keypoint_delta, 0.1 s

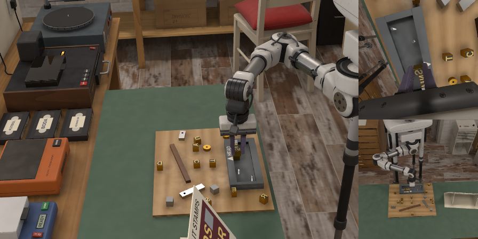R 129 1076 1450, 1 100 0, -100 1 -2, 20. Base. Camera 1150, -3 55 84, 100 5 0

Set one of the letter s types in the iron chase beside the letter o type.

R499503500480500500520500501 B500500500
